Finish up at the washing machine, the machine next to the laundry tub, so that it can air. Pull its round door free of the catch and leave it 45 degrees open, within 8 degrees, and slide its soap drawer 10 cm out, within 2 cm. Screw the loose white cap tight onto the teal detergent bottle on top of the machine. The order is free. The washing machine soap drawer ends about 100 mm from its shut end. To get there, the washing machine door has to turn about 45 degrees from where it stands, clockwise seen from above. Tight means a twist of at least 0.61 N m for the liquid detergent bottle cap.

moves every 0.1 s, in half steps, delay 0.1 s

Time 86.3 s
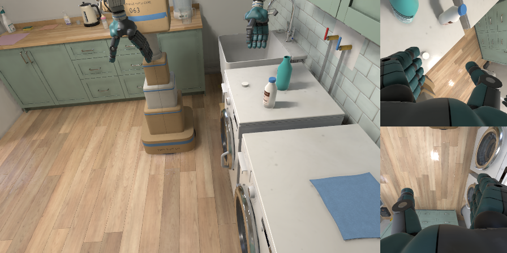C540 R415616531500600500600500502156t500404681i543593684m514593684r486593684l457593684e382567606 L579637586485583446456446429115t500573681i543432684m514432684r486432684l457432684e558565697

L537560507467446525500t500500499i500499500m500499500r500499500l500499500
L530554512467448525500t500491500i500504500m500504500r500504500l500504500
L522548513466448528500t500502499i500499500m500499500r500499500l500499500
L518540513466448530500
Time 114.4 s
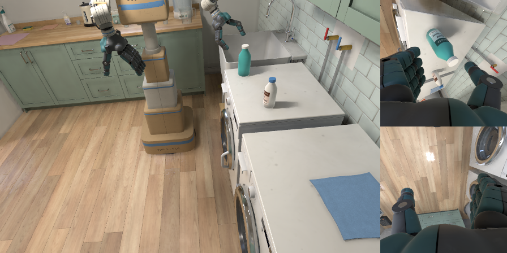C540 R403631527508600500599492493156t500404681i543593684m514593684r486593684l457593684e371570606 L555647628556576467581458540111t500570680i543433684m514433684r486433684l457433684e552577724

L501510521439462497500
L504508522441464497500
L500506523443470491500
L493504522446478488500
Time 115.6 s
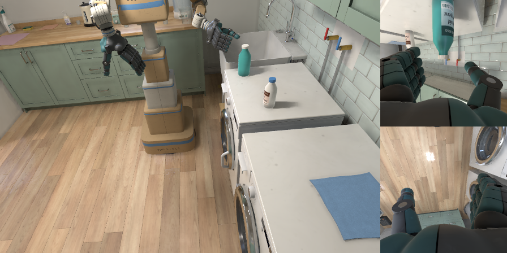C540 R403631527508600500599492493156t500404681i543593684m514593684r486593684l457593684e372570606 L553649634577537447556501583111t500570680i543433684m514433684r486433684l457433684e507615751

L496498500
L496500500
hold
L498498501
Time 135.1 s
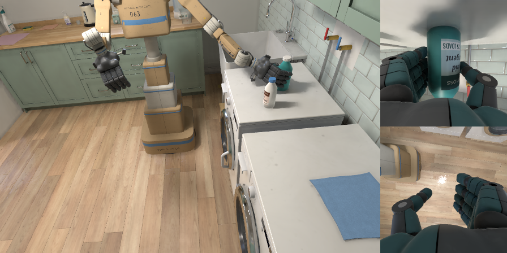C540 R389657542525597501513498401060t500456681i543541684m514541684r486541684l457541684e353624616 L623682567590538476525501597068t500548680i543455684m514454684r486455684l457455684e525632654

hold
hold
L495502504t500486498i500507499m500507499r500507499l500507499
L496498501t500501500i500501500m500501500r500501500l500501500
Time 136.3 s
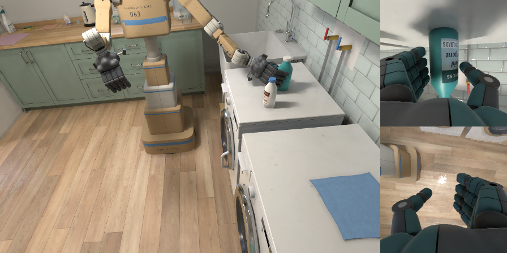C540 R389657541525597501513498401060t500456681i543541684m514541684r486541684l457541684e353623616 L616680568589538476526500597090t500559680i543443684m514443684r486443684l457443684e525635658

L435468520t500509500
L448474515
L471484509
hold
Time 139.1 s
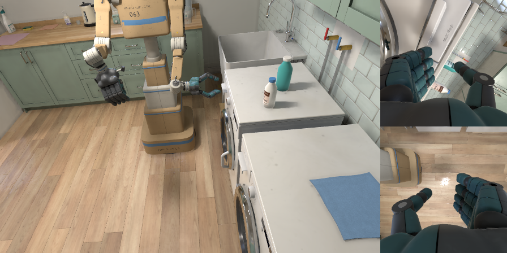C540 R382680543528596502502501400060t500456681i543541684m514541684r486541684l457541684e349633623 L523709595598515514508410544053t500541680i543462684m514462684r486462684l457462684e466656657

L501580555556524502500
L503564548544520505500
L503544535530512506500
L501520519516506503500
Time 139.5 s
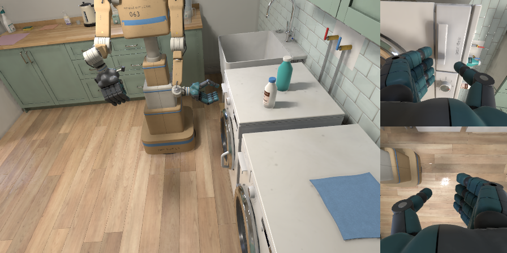C540 R382680543528596502502501400060t500456681i543541684m514541684r486541684l457541684e349633623 L523726605599513503512401505053t500541680i543462684m514462684r486462684l457462684e464658660

L501504508
L500496504501500502500
hold
L500494504
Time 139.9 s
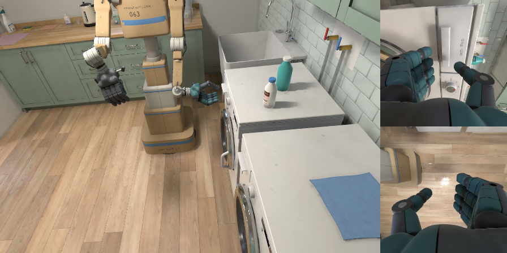C540 R382680543528596502502501400060t500456681i543541684m514541684r486541684l457541684e349633623 L523729606599513502513401500053t500541680i543462684m514462684r486462684l457462684e464658660

hold
L503494503t500498500i500503500m500503500r500503500l500503500
L520494503t500495500i500505500m500505500r500505500l500505500
L538494505498502501500
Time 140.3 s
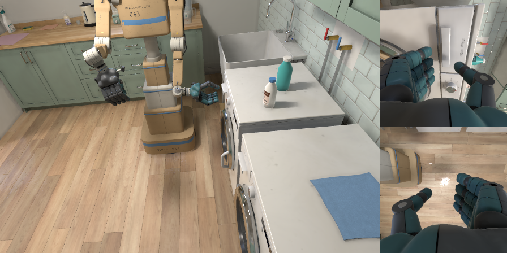C540 R382680543528596502502501400060t500456681i543541684m514541684r486541684l457541684e349633623 L524729606599514502514401500052t500541680i543463684m514463684r486463684l457463684e464658660

L552496506t500495500i500505500m500505500r500505500l500505500
L552496506t500495500i500504500m500504500r500504500l500504500
L542494503t500497500i500501500m500501500r500501500l500501500
L527494505t500489497i500504499m500504499r500504499l500504499
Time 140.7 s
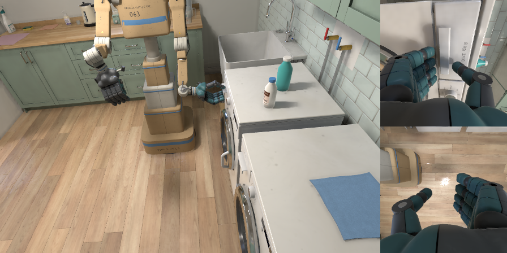C540 R382680543528596502502501400060t500456681i543541684m514541684r486541684l457541684e349633623 L535729607599514502514401501041t500536680i543469683m514469683r486469683l457469683e470659663

L512494504t500499500i500501500m500501500r500501500l500501500
L512496504501500502500t500493498i500504499m500504499r500504499l500504499
R501496504 Lt500488497i500506499m500506499r500506499l500506499
Lt500503502i500499501m500499501r500499501l500499501
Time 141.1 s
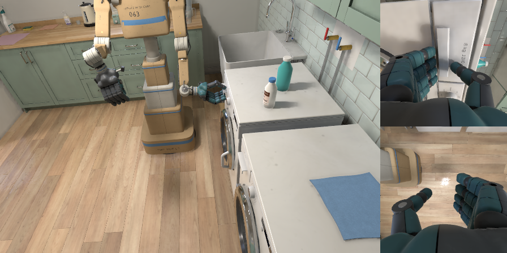C540 R382680543528596502502501400060t500456681i543541684m514541684r486541684l457541684e349633623 L536728607599513502513401500031t500529678i543472683m514472683r486472683l457472683e471659663

Lt500503503i500500501m500500501r500500501l500500501
L503498503t500506503i500505501m500505501r500505501l500505501
Li500512500m500512500r500512500l500512500
R501496504 Li500512500m500512500r500512500l500512500
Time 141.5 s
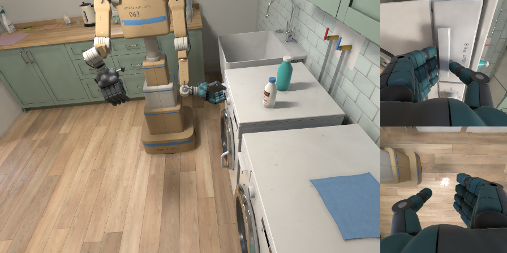C540 R382680543528596502502501400060t500456681i543541684m514541684r486541684l457541684e349633623 L536729607599514502514401500025t500528679i543477684m514477684r486477684l457477684e471659663

Lt500497500i500499499m500499499r500499499l500499499
Lt500487496i500499498m500499498r500499498l500499498
Lt500478492i500503497m500503497r500503497l500503497
Lt500478491i500506497m500506497r500506497l500506497
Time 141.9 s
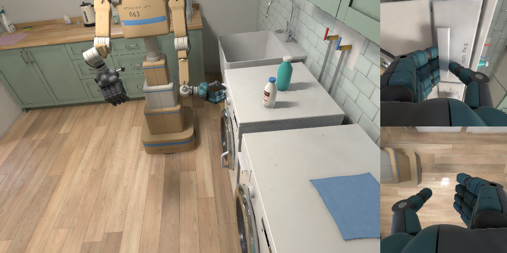C540 R382680544528596502502501400060t500456681i543541684m514541684r486541684l457541684e349633623 L537728607599513502513401501019t500523678i543479682m514479682r486479682l457479682e472659663

Lt500479492i500509497m500509497r500509497l500508497
L501500504i500510497
L497500503m500509497
L477500502i500509497
L454500502
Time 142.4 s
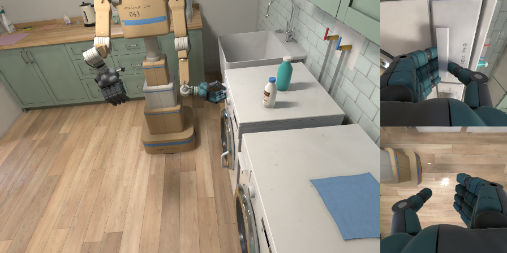C540 R382680543528596502502501400060t500456681i543541684m514541684r486541684l457541684e349633623 L537728607599513502513401501017t500522677i543480682m514480682r486480682l457480682e472659663

L434500501
L430500501
L429498503
L430498503
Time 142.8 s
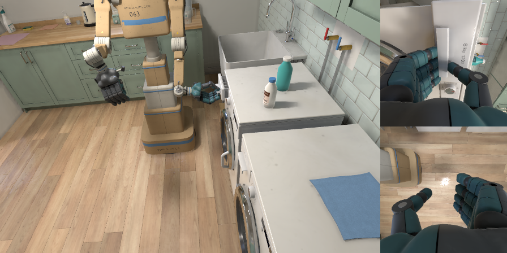C540 R382680543528596502502501400060t500456681i543541684m514541684r486541684l457541684e349633623 L524728606599513502513401501016t500522677i543480682m514480682r486480682l457480682e466658662

L439498504
L452498503
L472498504
L489498504
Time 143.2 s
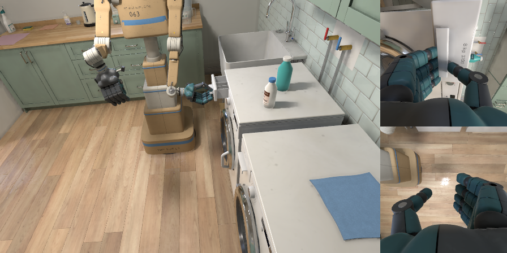C540 R382680543528596502502501400060t500456681i543541684m514541684r486541684l457541684e349633623 L512728606599513502513401501016t500522677i543480682m514480682r486480682l457480682e458656658

hold
hold
L495498504t500490497i500505499m500505499r500504499l500504499
L493498505t500501500i500501500m500501500r500501500l500501500
Li500499500m500499500r500499500l500499500
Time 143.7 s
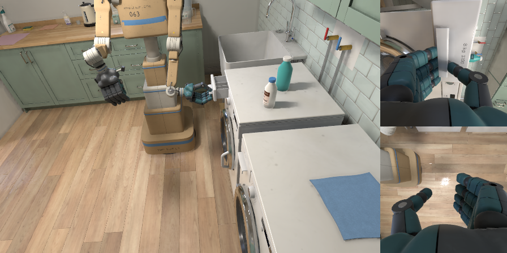C540 R382680543528596502502501400060t500456681i543541684m514541684r486541684l457541684e349633623 L512728606599513502513401501016t500522677i543480682m514479682r486479682l457480682e458656657

L495496504t500502500i500498500m500498500r500498500l500498500
Lt500501500i500497500m500497500r500497500l500498500
L496494500500502500500t500502500i500497500m500497500r500497500l500497500
L496494478500512500500t500508501i500492500m500492500r500492500l500492500
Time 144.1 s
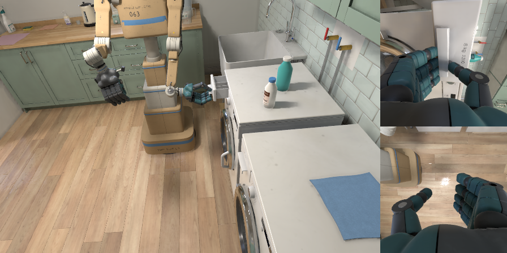C540 R382680543528596502502501400060t500456681i543541684m514541684r486541684l457541684e349633623 L511728606599514502514401500022t500525678i543477683m514477683r486477683l457477683e458656657

L497494448500526500500t500511502
L495492425500536500500t500512503i500493501m500493501r500493501l500493501
L490492410500544500500t500506502
L482494406499548503500
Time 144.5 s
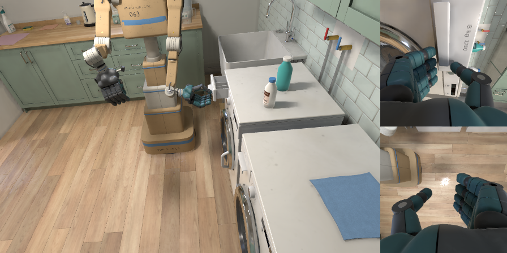C540 R382680543528596502502501400060t500456681i543541684m514541684r486541684l457541684e349633623 L510728595598513485513401498037t500533679i543470683m514470683r486470683l457470683e458655657

L480494407497546503500
L490488410485530516500
L503482411470514535500
L511472415456500548500
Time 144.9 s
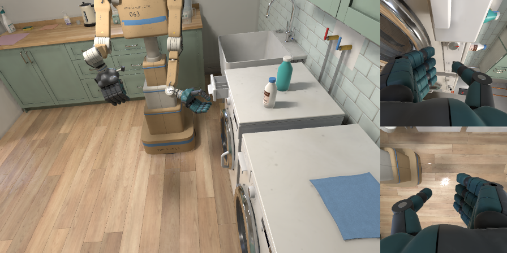C540 R382680543528596502502501400060t500456681i543541684m514541684r486541684l457541684e349633623 L507727571588518456521402502042t500536680i543468684m514468684r486468684l457468684e460657659

L511462417448492554500
L508450414444488555500
L508444414445484557500
L511444415446480556500
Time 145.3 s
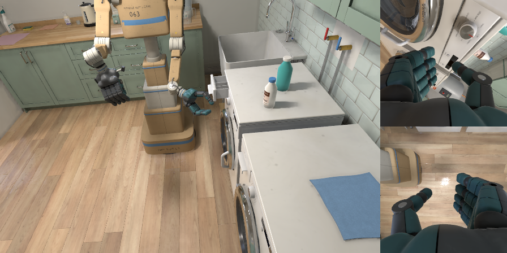C540 R382680543528596502502501400060t500456681i543541684m514541684r486541684l457541684e349633623 L509721554581532452551421534042t500536680i543468684m514468684r486468684l457468684e463656657

L516448417448478556500
L522458421451480557500
L526464426457484555500
L519470442466490545500
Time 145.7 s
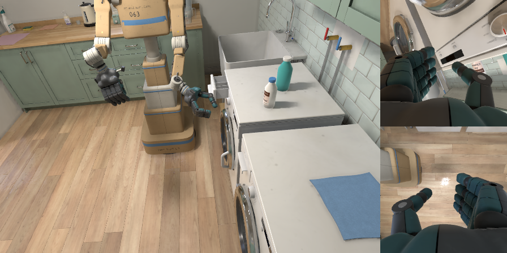C540 R382680543528596502502501400060t500456681i543541684m514541684r486541684l457541684e349633623 L512711533571548448568476569042t500536680i543468684m514468684r486468684l457468684e472650646

L510474460476496533500
L504484482487500518500
hold
hold
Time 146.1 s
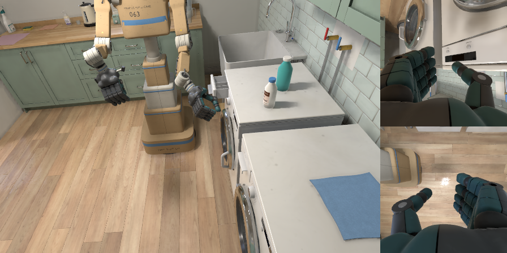C540 R382680543528596502502501400060t500456681i543541684m514541684r486541684l457541684e349633623 L514707525562553442568501574042t500536680i543468684m514468684r486468684l457468684e476649644

hold
hold
R499500503 L500498504
R499506503e503498490 L500506504e499500485
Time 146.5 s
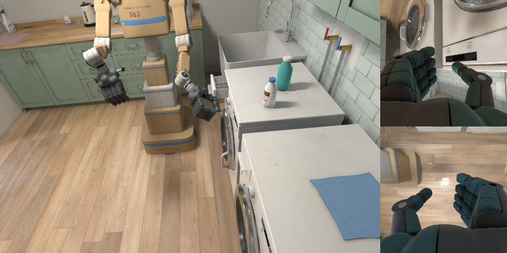C540 R382680543528596502502501400060t500456681i543541684m514541684r486541684l457541684e349633623 L514707525562553442568501573042t500536680i543468684m514468684r486468684l457468684e476649644

R500514504e503508490 L499514503e499510485
R500522504e501516491 L499520503e499516485
R499528503e501520491 L499524503e499522485
R499534503e501528491 L500532504e499528485
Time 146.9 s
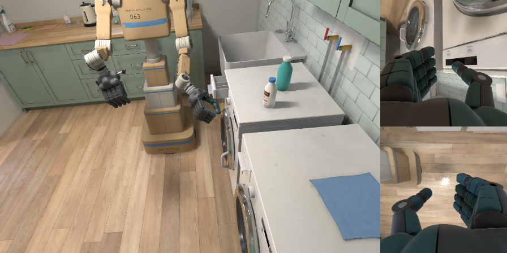C540 R383685543528596502502501400060t500456681i543541684m514541684r486541684l457541684e349637623 L514712525562553442568501573042t500536680i543468684m514468684r486468684l457468684e476652644

R499540503e501532491 L498538505e499532485
R499546503e501534491 L499544503e498530484
R500548504e502534493 L499546503e497530482
R500546504e502534493 L500544504e498530484
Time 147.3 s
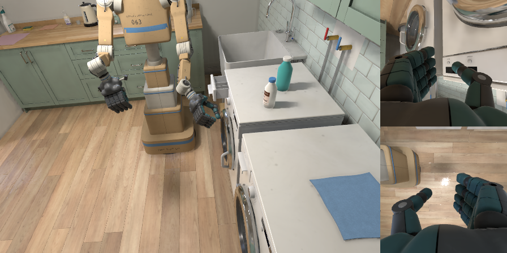C540 R382696543528596502502501400060t500456681i543541684m514541684r486541684l457541684e349648623 L514724525562553442568500573042t500536680i543468684m514468684r486468684l457468684e476663643

R499538503e501532491 L498536505e499530485
R497532503e500530489 L497530503e500532487
R498532505e500532489 L499532503e500532487
R500538504e501532491 L500536504e499532485
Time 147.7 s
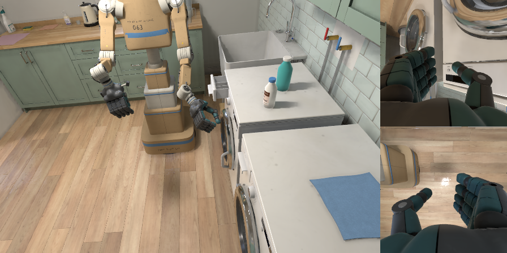C540 R382705544528596502502501400060t500456681i543541684m514541684r486541684l457541684e349657623 L514732525562553442568501573042t500536680i543468684m514468684r486468684l457468684e476672643

R499538503e503530490 L500534504e500532487
R499538503e500530489 L499536503e499532485
R499536503e500532489 L499536503e499534485
R499534503e500534489 L499532503e500536487
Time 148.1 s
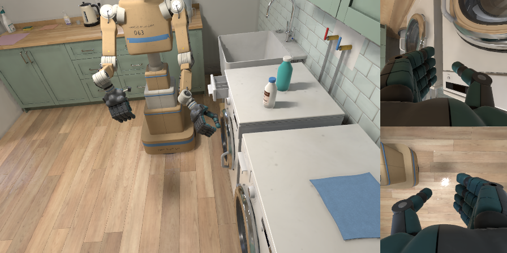C540 R382713544528596502502501400060t500456681i543541684m514541684r486541684l457541684e349664623 L514741525562553442568500573042t500536680i543468684m514468684r486468684l457468684e476679643

R499536503e500534489 L500536504e500536487
R499538503e501534491 L500538504e500534487
R499538503e501534491 L499534503e500534487
R499536503e500534489 L499532503e500536487
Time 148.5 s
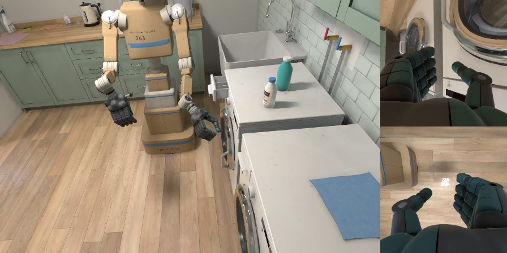C540 R382723543528596502502501400060t500456681i543541684m514541684r486541684l457541684e349676623 L514750525562553442568501573042t500536680i543468684m514468684r486468684l457468684e476691644

R500538504e501536491 L500538504e500536487
R499538503e501534491 L500538504e500534487
R499538503e500534489 L499534503e500534487
R499536503e500534489 L499532503e500536487
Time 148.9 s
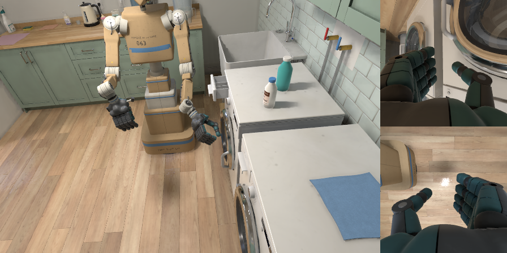C540 R382732544528596502502501400060t500456681i543541684m514541684r486541684l457541684e349686623 L514760525562553442568501573042t500536680i543468684m514468684r486468684l457468684e476701644

R499534503e500534489 L501534502e500536489
R499534503e500536489 L501534504e500538489
R499536503e500536489 L499534503e500538489
R500536504e500536489 L499534503502500499500e500538489
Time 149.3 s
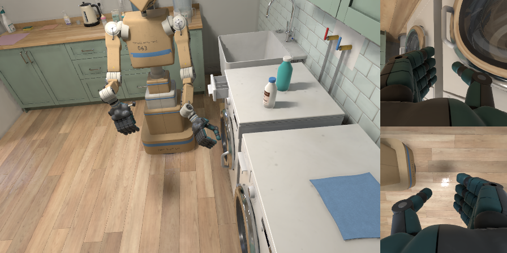C540 R382741544528596502502501400060t500456681i543541684m514541684r486541684l457541684e348696622 L514768525562553442568501573042t500536680i543468684m514468684r486468684l457468684e476710644

R499536503e500538489 L499536503e500538489
R499540503e500538489 L499538503e500540489
R499540503e500538489 L499538503e501540491
R501536502e500538489 L501534502e501540491
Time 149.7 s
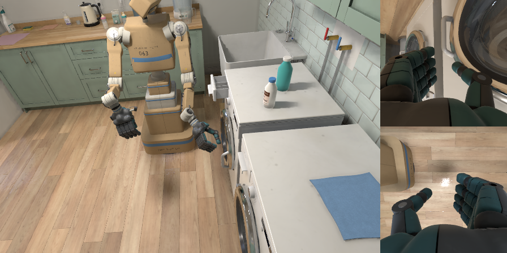C540 R382750544528596502502501400060t500456681i543541684m514541684r486541684l457541684e348706622 L514777525562553442568500573042t500536680i543468684m514468684r486468684l457468684e477721644

R501536502e500538489 L499534503e501540491
R499538503e500538489 L499536503e501542491
R499538503e498540490 L499536503e501542491
R499536503e498540490 L501536502e501542491
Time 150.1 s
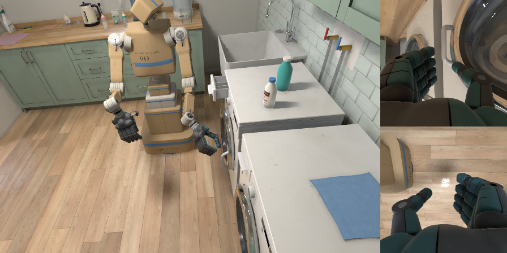C540 R382758544528596502502501400060t500456681i543541684m514541684r486541684l457541684e348714622 L514785525562554443568500573042t500536680i543468684m514468684r486468684l457468684e477728644

R499538503e498540490 L501536502e501542491
R499534503e500540489 L498532501e502542493
R501528502e500538487 L498526501e502544493
R501522502e500534487 L498520501e502540495
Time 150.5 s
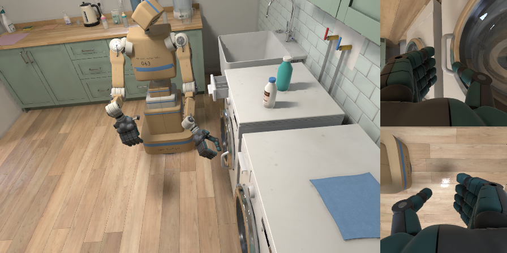C540 R382767544528596502502501400060t500456681i543541684m514541684r486541684l457541684e347727621 L514794525562553442568500573042t500536680i543468684m514468684r486468684l457468684e477741645

R499514503e498520490 L501514502498500501500e502526493
R499504503e499506492 Le501508491
hold
L499498503
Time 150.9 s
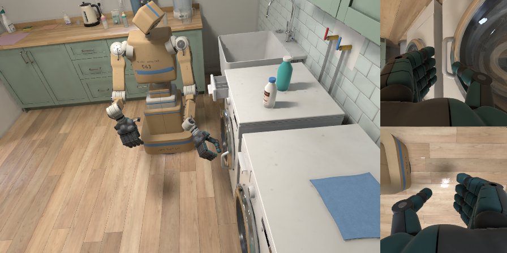C540 R382769544528596501502501400060t500456681i543541684m514541684r486541684l457541684e347731620 L514796525562553442568501573042t500536680i543468684m514468684r486468684l457468684e478746645

hold
hold
hold
L514510486499500498500t500497500i500504500m500504500r500504500l500504500
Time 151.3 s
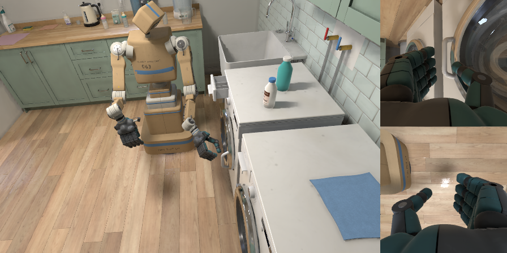C540 R382769544528596502502501400060t500456681i543541684m514541684r486541684l457541684e347730620 L514796525562553442568501573042t500536680i543468684m514468684r486468684l457468684e478746645

L530522467i500502500m500502500r500502500l500502500
L541530457t500489497i500505499m500505499r500505499l500505499
L544530458t500499500i500501500m500501500r500501500l500501500
L537524467t500491498i500505499m500505499r500505499l500505499
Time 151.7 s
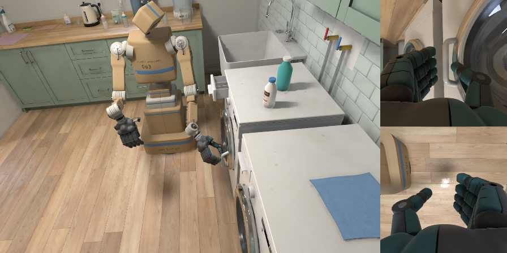C540 R382769544528596502502501400060t500456681i543541684m514541684r486541684l457541684e347731620 L522803516563552442568500573033t500530679i543472683m514472683r486472683l457472683e480737632

L526514479t500501501i500500501m500500501r500500501l500500501
L512506493
L508498499t500504502i500498500m500498500r500498500l500498500
R500498500 Lt500505503
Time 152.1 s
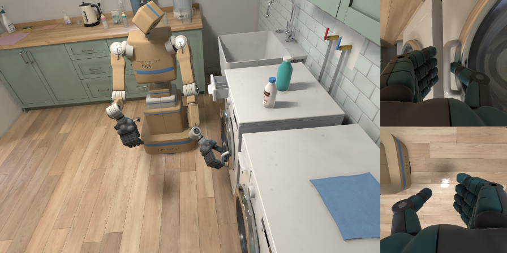C540 R382769544528596501502501400060t500456681i543541684m514541684r486541684l457541684e347731620 L525806513563552443568500574030t500528679i543472684m514472684r486472684l457472684e480730623

Lt500505503
Lt500505503
Lt500505502
Lt500504502i500501500m500501500r500501500l500501500
L515498505t500502501i500504500m500504500r500504500l500504500
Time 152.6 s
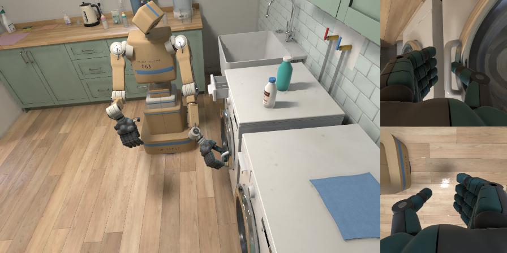C540 R382769544528596502502501400060t500456681i543541684m514541684r486541684l457541684e347730620 L525806513563552443567499574032t500530680i543472683m514472683r486472683l457472683e479729623

L515498507
L518498508i500504500m500504500r500504500l500504500
Li500504500m500504500r500504500l500504500
Li500504500m500504500r500504500l500504500
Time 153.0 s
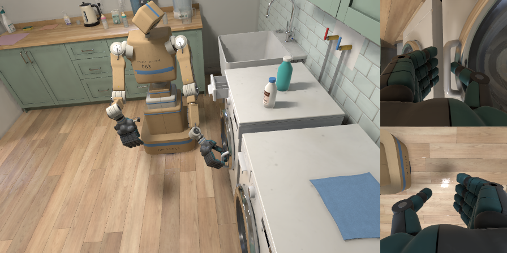C540 R382769544528596502502501400060t500456681i543541684m514541684r486541684l457541684e347730620 L525806513563553443568500574027t500528679i543475683m514475683r486475683l457475683e480730624

L513498506500502500500i500504500m500504500r500504500l500504500
Li500504500m500504500r500504500l500504500
Li500504500m500504500r500504500l500504500
Li500504500m500504500r500504500l500504500
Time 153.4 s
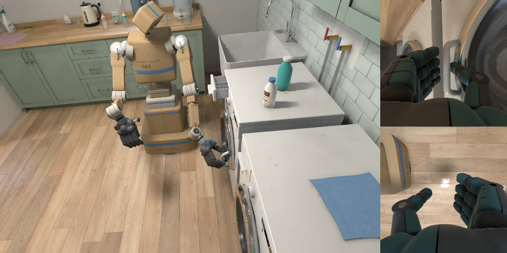C540 R382769544528596502502501400060t500456681i543541684m514541684r486541684l457541684e347730620 L525806513563552443567499574021t500527679i543480683m514480683r486480683l457480683e480730624

Li500504500m500504500r500504500l500504500
Li500504500m500504500r500504500l500504500
Li500504500m500504500r500504500l500504500
L508496505i500504500m500504500r500504500l500504500
L502496506499504503500i500504500m500504500r500504500l500504500
L496498508499506503500i500504500m500504500r500504500l500504500
